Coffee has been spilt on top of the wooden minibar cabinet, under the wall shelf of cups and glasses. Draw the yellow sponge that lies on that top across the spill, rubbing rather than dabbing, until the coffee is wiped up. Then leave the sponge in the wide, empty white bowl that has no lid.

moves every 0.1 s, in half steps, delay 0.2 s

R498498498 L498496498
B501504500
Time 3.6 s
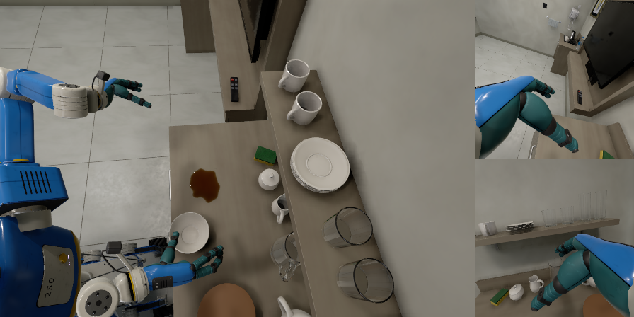C564 R489665273539558571592478467096t515488623i521606624m504606625e461670169 L440666382579557521545468417096t515512623i521394624m504394625e346665382

B502513500
B504525500
B507537500
B509548501
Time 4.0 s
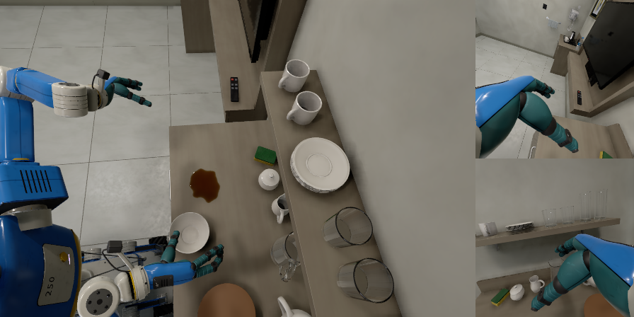C564 R489665275539558572592479467096t515488623i521606624m504606625e460670175 L440665385579557521545469416096t515512623i521394624m504394625e346665387

B510556501
R495496515 L495504515 B511560501
B511561501
B511559500
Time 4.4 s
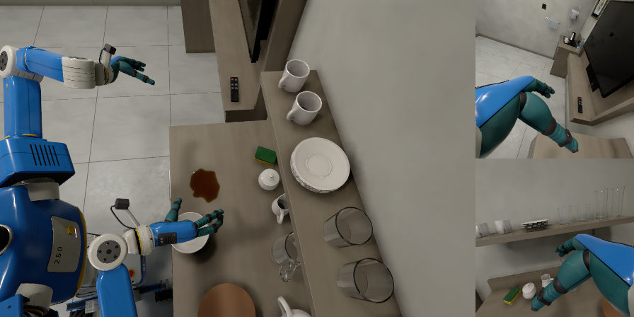C564 R488665303539558571592478467096t515488623i521606624m504606625e460669200 L439666412579557521545468417096t515512623i521394624m504394625e344666411

B510555500
B509549501
B507540501
B505530500
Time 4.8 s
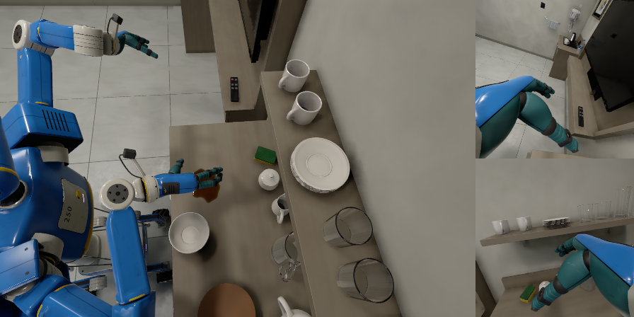C564 R487665326539559571592478468096t515488623i521606624m504606625e459669218 L438666435579557521545468417096t515512623i521394624m504394625e344665431

B503518500
hold
hold
hold
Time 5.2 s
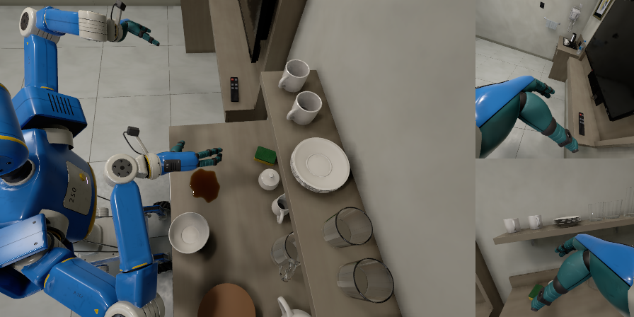C564 R487665338539559571592478468096t515488623i521606624m504606625e458670231 L437667447579557521545468417096t515512623i521394624m504394625e344665445

hold
hold
hold
hold
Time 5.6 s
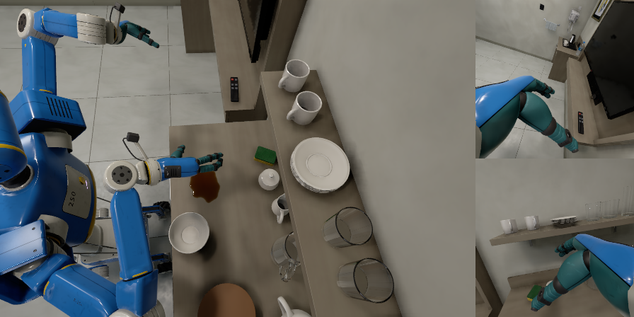C564 R487665335539558571592479467096t515488623i521606624m504606625e459670232 L437665444579557521545469417096t515512623i521394624m504394625e344665444

hold
hold
hold
L499496496
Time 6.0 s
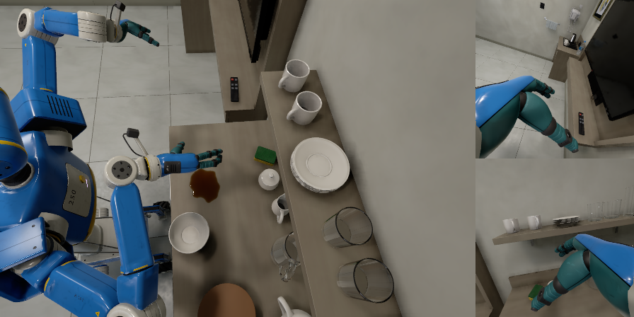C564 R487665337539559571592478468096t515488623i521606624m504606625e459669232 L437666446579557521545468417096t515512623i521394624m504394625e343665445

L498498498498500498500
L500502500494500497500
L502504500489500494500
L506508503483498491500
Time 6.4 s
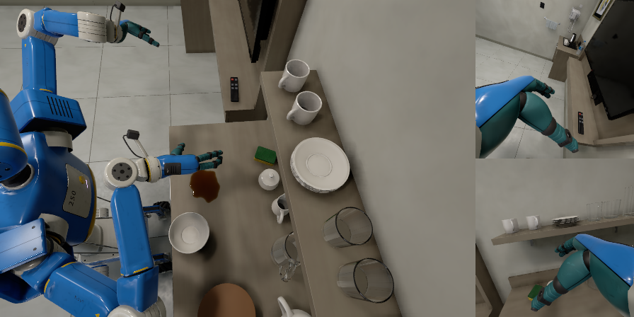C564 R487665336539558571592478468096t515488623i521606624m504606625e459670232 L437666445580557521545467417096t515512623i521394624m504394625e343665445

L507512503478498486500
L510514502473496483500
L512516502467496480500e489520504
L514518503462496476500e489528506
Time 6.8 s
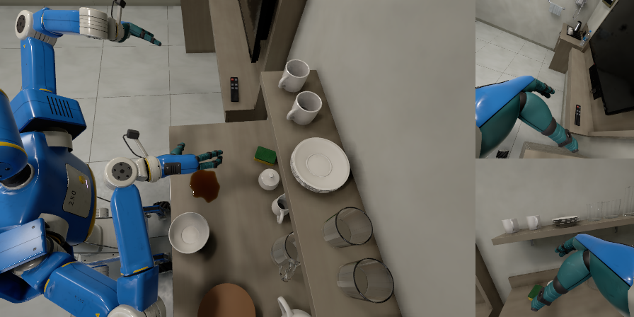C564 R487665336539558571592478468096t515488623i521606624m504606625e459669232 L439669446584552514543452423096t515512623i521394624m504394625e341667445

L516520503454494473500e487530506
L520522502446492472500e485532505
L525520499441490468500e487536506
L527516499433488465500e487540506
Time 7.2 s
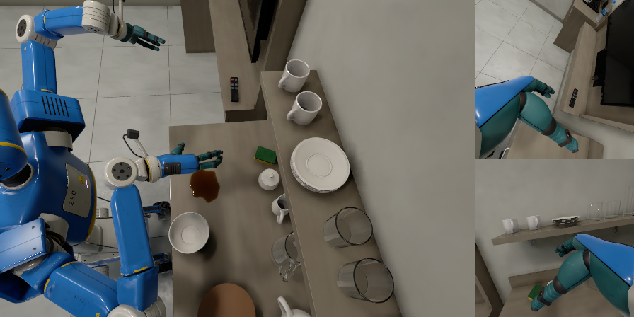C564 R487665336539558571592478468096t515488623i521606624m504606625e459670232 L444673447593537503533421448096t515512623i521394624m504394625e338674446

L531514498425486464500e490550508
L535512498417484464500e494556509
L539506499409484463500e502560509
R498498498 L542502502403482463500e507562507
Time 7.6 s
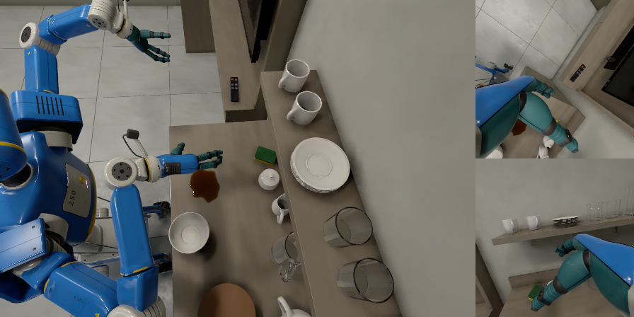C564 R487665336539558571592478468096t515488623i521606624m504606625e459669232 L451676447599512500512401501096t515512623i521394624m504394625e336684448

L546500505396482466500e515564509
L551498508390482469500e525568507
L559498511384484470500e533570506
L564502514379486473500e542570504
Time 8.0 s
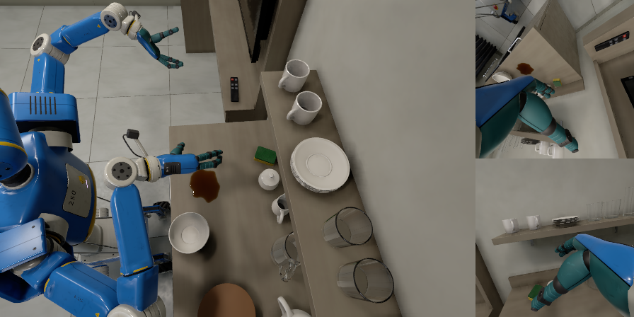C564 R487665336539558571592478468096t515488623i521606624m504606625e459670232 L462676449599491514484429569096t515512623i521394624m504394625e339697449

L572510516373488480500e557574501
L579516513373492484500e565568498
L588528508372494490500e572562495
L597542502371496496500
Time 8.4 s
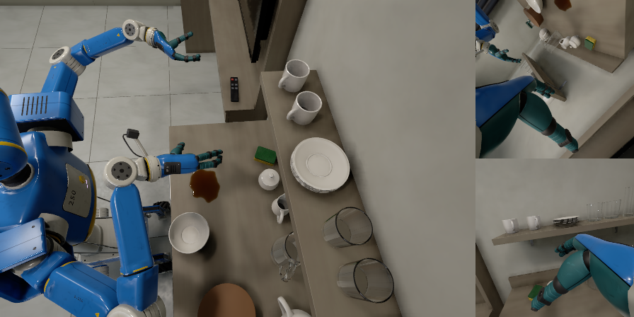C564 R487665336539558571592478468096t515488623i521606624m504606625e459669232 L477679453595497530470514595096t515512623i521394624m504394625e350711450

L608552488371498502500
L615564471375500507500
L617572453379500514500
L619582433384500519500
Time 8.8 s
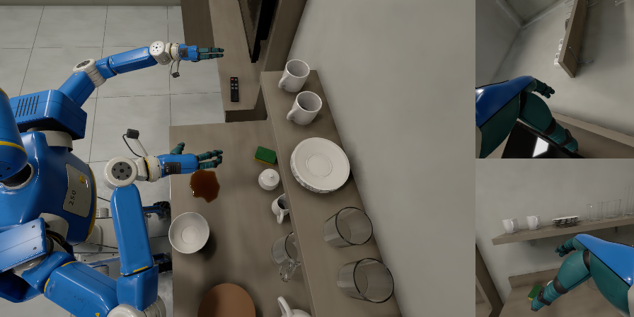C564 R487665336539558571592478467096t515488623i521606624m504606625e459669232 L500691452594525522468584544096t515512623i521394624m504394625e368722447

L614584416396498525500
L607588396403496530500e604502465
L594586388414494533500e600488464
L581582381426490537500e599480460
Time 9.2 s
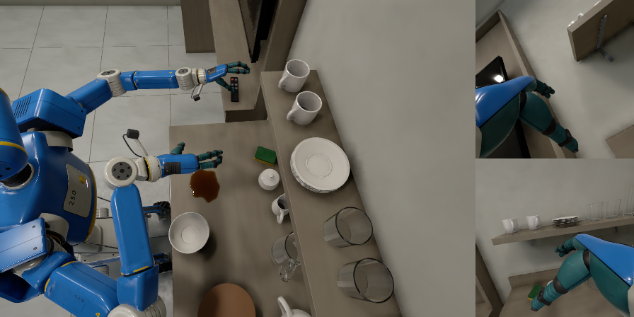C564 R487665336539558571592478467096t515488623i521606624m504606625e459669232 L522708437589545497455587480096t515512623i521394624m504394625e385725442

L567576382438486539500e596470457
L552570386450482539500e592462454
L536562395460478537500e584458453
L522554404469476535500e576452453
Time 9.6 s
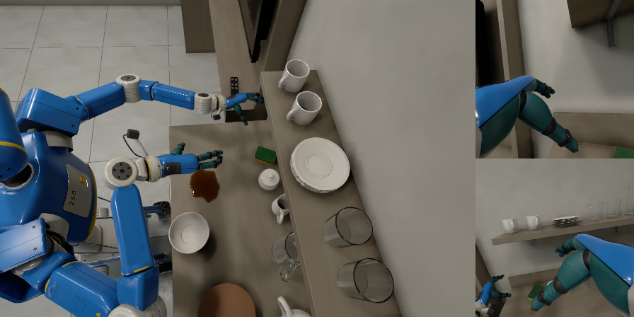C564 R487665336539558571592478467096t515488623i521606624m504606625e459669232 L540729409575562474440546435096t515512623i521394624m504394625e410720432

L511544421478476532500e568454452
L502534435486474530500e562452451
L494526446493472527500e554452451
L489518459498472522500e547452454
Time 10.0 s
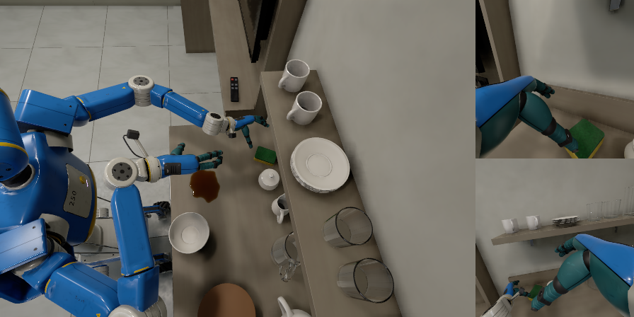C564 R487665336539558571592478467096t515488623i521606624m504606625e459669232 L543740392563573475446518418096t515512623i521394624m504394625e424710422

L485510471501474518500e538458458
L486502479501476514500e534462460
L484498487504476511500e527462464
L485494491506480509500e520470469
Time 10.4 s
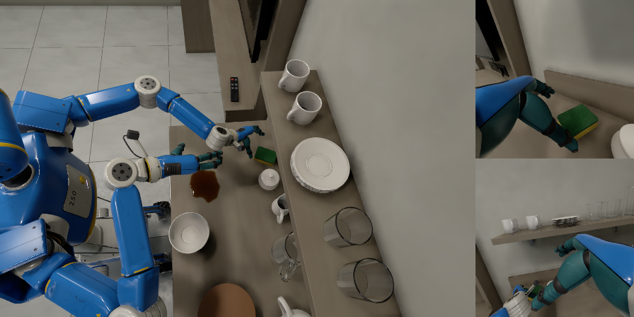C564 R487665336539558571592478467096t515488623i521606624m504606625e459669232 L540744386557581486461511408096t515512623i521394624m504394625e432701414

L487492495507482507500e518478471
L488492498505486505500e512480478
L490492500504490503500e512484482
L494492499502494500500e506492489
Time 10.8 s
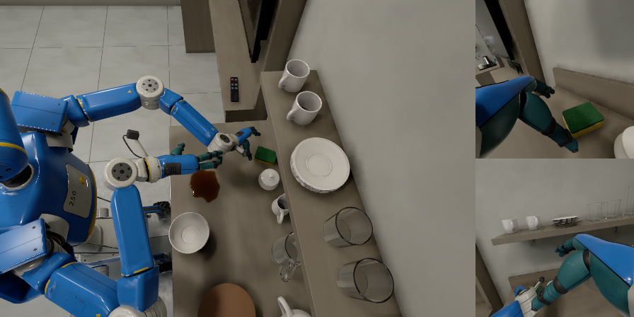C564 R487665336539558571592478467096t515488623i521606624m504606625e459669232 L538743385554584496472513405096t515512623i521394624m504394625e435696409

L496496499502496500500e506496489
hold
L498494502
hold
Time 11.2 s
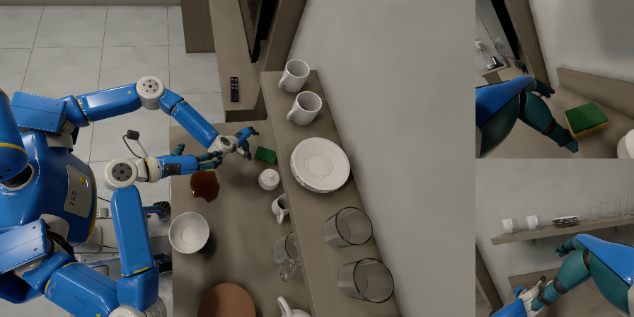C564 R487665336539558571592478467096t515488623i521606624m504606625e459670232 L537743385554584500476514404096t515512623i521394624m504394625e437694407

hold
hold
hold
L496494501
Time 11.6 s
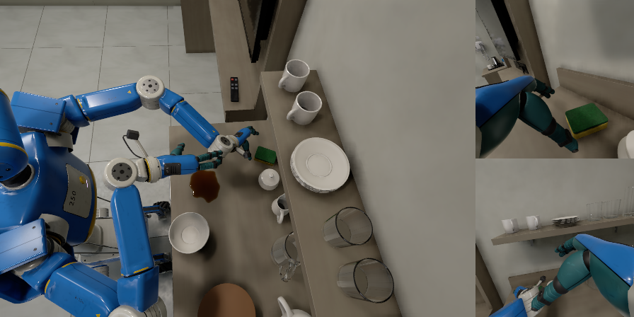C564 R487665336539558571592478468096t515488623i521606624m504606625e459669232 L537743385553585500476514404096t515512623i521394624m504394625e437693407

hold
hold
hold
L513510498t500490501i500510501m500511500
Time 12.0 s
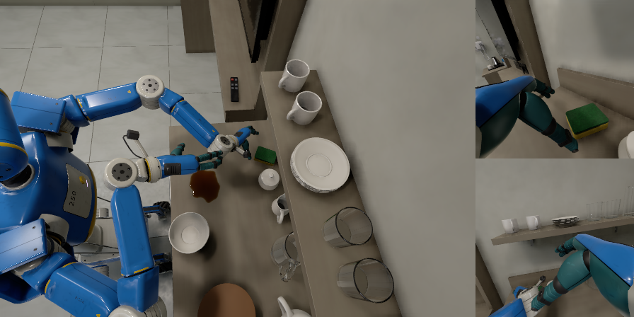C564 R487665336539558571592478468096t515488623i521606624m504606625e459669232 L537742385553585500476514404096t515512623i521394624m504394625e436693408

L527524497t500496501i500503501m500502500
L538536495t500485503i500510502m500507500
L543540496t500495500i500504500m500505500
L543544496t500497500i500503500m500505500
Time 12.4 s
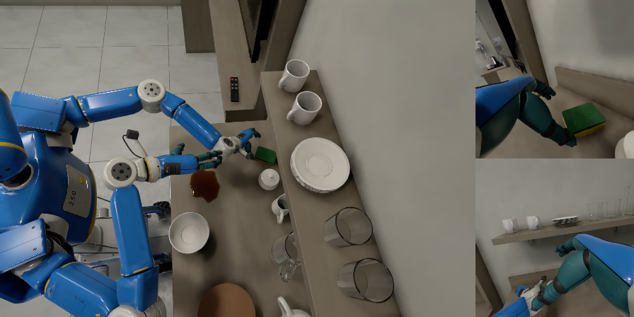C564 R487665336539558571592478467096t515488623i521606624m504606625e459669232 L541746385553585499476514404092t515506624i521399626m504399625e438695405

L537544497t500501499i500500499m500503500
L529540497t500496500i500502500m500503500
L523534498t500485501i500510501m500506500
L516526499t500498500i500501500m500501500
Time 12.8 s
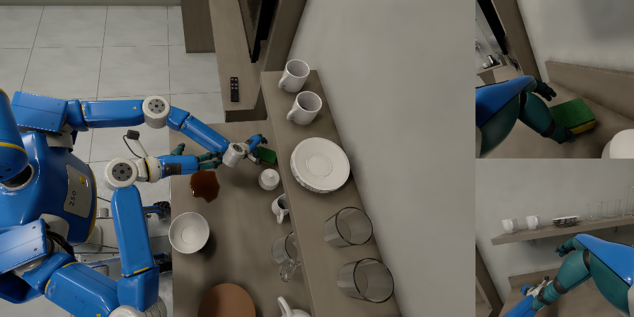C564 R487665336539558571592478467096t515488623i521606624m504606625e459669232 L551757384553585499476514404079t515500625i521405626m504405625e442703389

L510518500t500505499i500498499
Lt500510499
L498500502t500506499
L495496503498500500500t500502500m500499500
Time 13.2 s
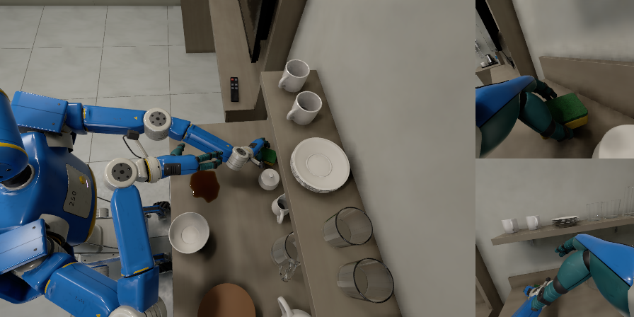C564 R487665335539558571592478467096t515488623i521606624m504606625e459669232 L554761384553585499476514404077t515499625i521407625m504407625e443707382

L496496501
hold
hold
hold
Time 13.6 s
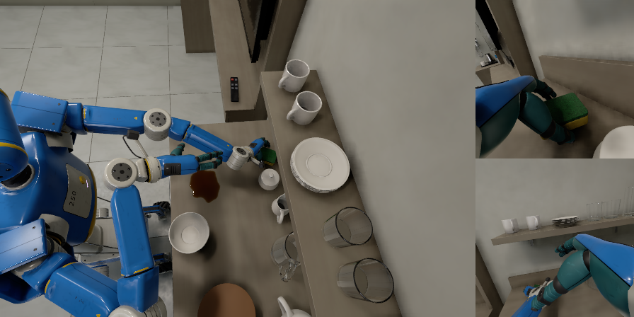C564 R487665336539558571592478468096t515488623i521606624m504606625e459669232 L554761384553585499476514404080t515501625i521406625m504406625e443707382

hold
hold
L494496501
hold
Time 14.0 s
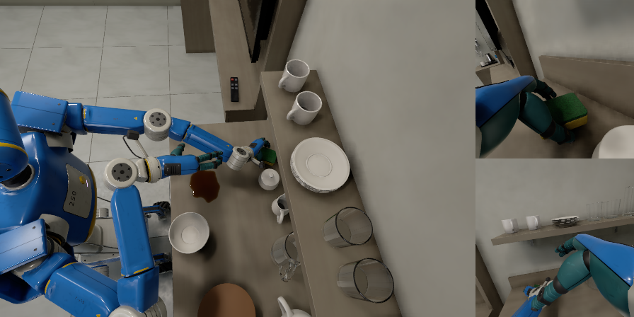C564 R487665336539558571592478467096t515488623i521606624m504606625e459669232 L554761384553585499476514404080t515501625i521406625m504406625e443707382

hold
hold
Lt500489500i500513500m500512500
hold
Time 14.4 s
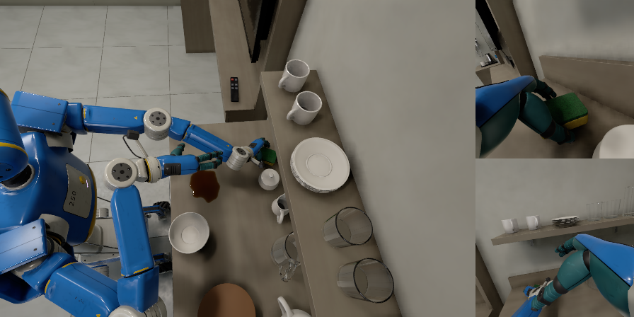C564 R487665336539558571592478467096t515488623i521606624m504606625e459669232 L554761384553585499476514404080t515501625i521406625m504406625e443707382

Lt500490500i500512500m500512500
Lt500491500i500512500m500512500
Lt500491500i500507500m500511500
Lt500490500i500505500m500506500
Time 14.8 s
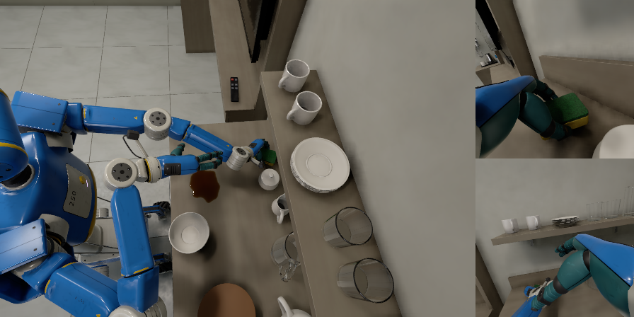C564 R487665336539558571592478467096t515488623i521606624m504606625e459669232 L554761384553585499476514404059t515492625i521419625m504418626e443707382

Lt500501499m500502499
Lt500491499i500509499m500505498
Lt501478497i500517497m500510498
Lt502469494i499520495m500512497
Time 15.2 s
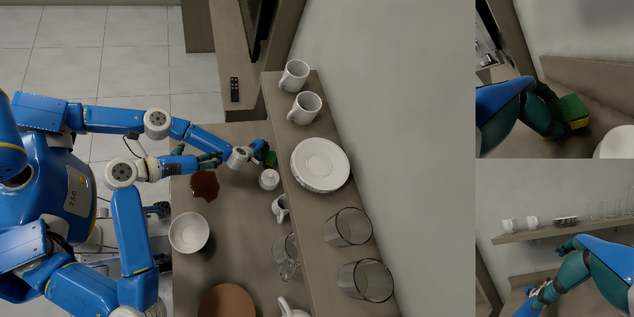C564 R487665336539558571592478467096t515488623i521606624m504606625e459669232 L554761384553585499476514404051t515490624i521425626m504423625e443707382

L496488501t502471494i499519495m500513497
L491474502m500512497
L486462501500502500500t500487497i500510498m500509499
L474456499500508500500t500492499i500506500e493470560
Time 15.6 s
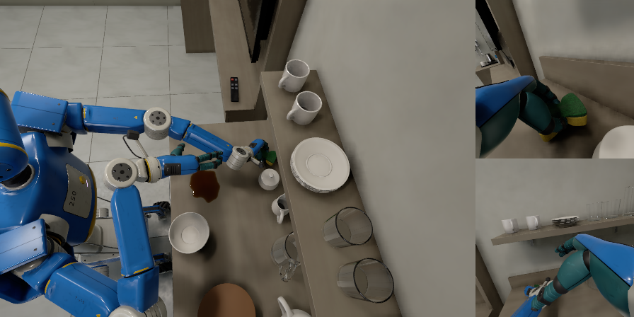C564 R487665336539558571592478467096t515488623i521606624m504606625e459669232 L554760384553585499476514404026t516475623i521437624m504431624e443706383

L462460497500516500500t500495499i500505500m500505500e483468580
L448472494500526500500t500496499i500505499e474474593
L439486489500534500500t500496499i500505499e466482593
L435494488500538500500t500495500i500504500
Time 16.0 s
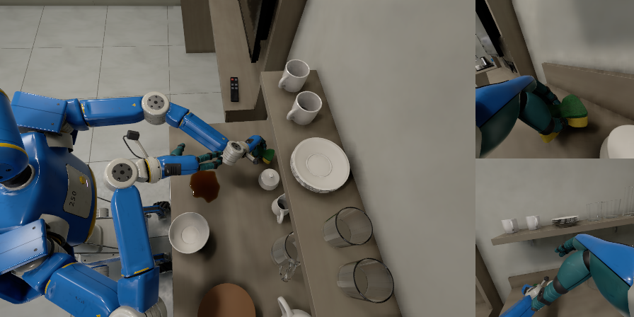C564 R487665335539558571592478468096t515488623i521606624m504606625e459669232 L546752382553585493466514407029t516479624i521436625m504433626e439699401

L434500483498540500500t500495500i500503500m500505499
L434502482498538502500m500504499
L435502480500538502500t500494499i500503499e458488559
L435504478500540500500e457488555
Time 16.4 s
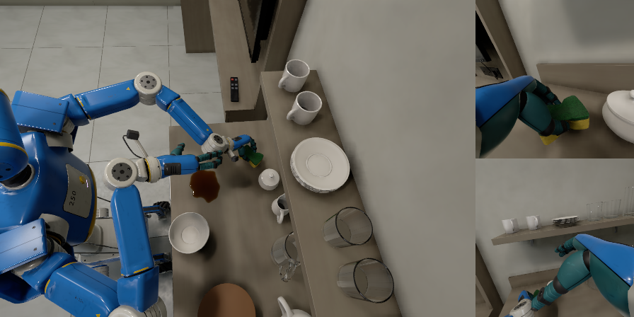C564 R487665336539558571592478468096t515488623i521606624m504606625e459669232 L533752379549584479442514420034t515484625i521436626m504433626e429697419

L438504474500540500500i500503499e461490546
L438506474500540500500i500503499
L440506474500538500500
L440508474498538502500t500493499
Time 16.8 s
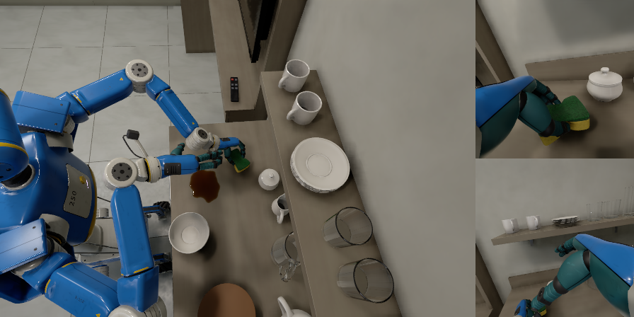C564 R487665336539558571592478468096t515488623i521606624m504606625e459669232 L520753373542584467422515439036t515485625i521435626m504433626e420695429

L444504473498536502500
L450506476500534500500t500493500e476488520
L459504480500528500500
L467502482500522500500
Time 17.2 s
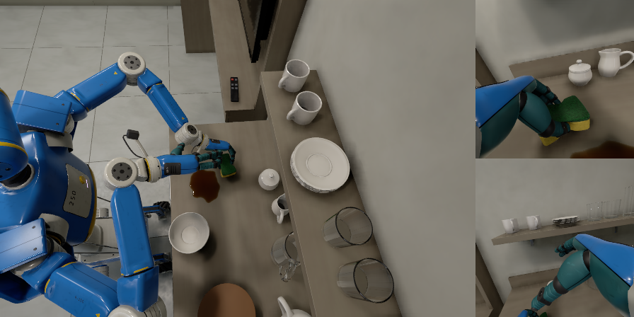C564 R487665336539558571592478468096t515488623i521606624m504606625e459669232 L508755367531584457409514462037t515486625i521435626m504433626e413693435

L476500487500514500500
hold
L496498499
hold
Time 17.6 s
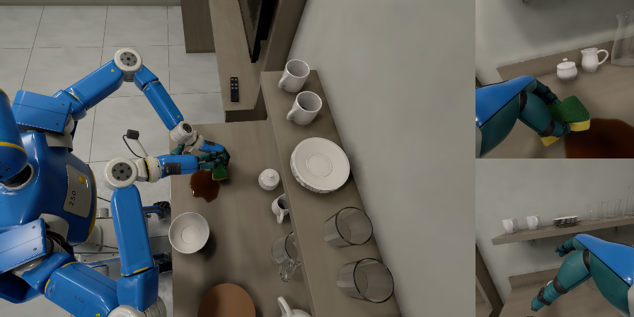C564 R487665336539558571592478468096t515488623i521606624m504606625e459669232 L503756365527584454405514472038t515487625i521435626m504433626e411692437

hold
hold
L498496498500502500500
L501496496
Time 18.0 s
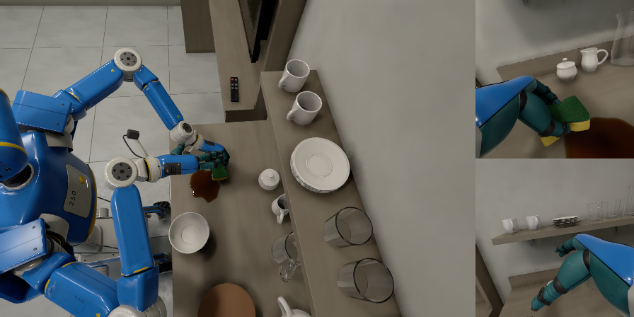C564 R487665336539558571592478468096t515488623i521606624m504606625e459669232 L503756365526584453405514472038t515487625i521435626m504433626e411692437

L500498498500500500500
L500498498
hold
hold
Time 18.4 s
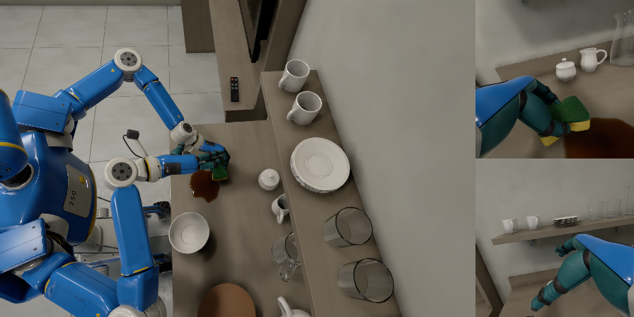C564 R487665336539558571592478468096t515488623i521606624m504606625e459669232 L503756364526584453405514472038t515487625i521435626m504433626e411692437

L490512498
L484526497
L480528496
L479520494
